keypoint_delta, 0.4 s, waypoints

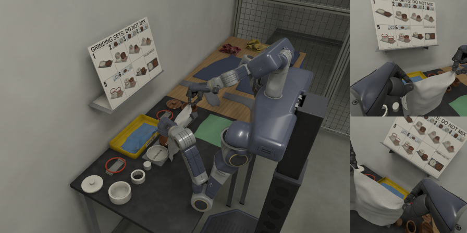R 80 868 1193, -36 93 -3, -87 -32 37, 0, tips 14 31 124, 18 46 124, 7 44 67, -10 42 60, -21 41 54. L -15 873 1015, 14 73 67, 81 30 -50, 0, tips 15 -41 125, 16 -53 126, 6 -45 63, -10 -43 56, -22 -42 51. Base. Camera 1170, 0 63 78, 100 -1 0

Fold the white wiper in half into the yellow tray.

R504510508495500508497499512t501504499i500497499m500500500r500500500l500500499 L511495515478509494478508493t501488496i502513495m500500500r500500500l501501501 B500500500
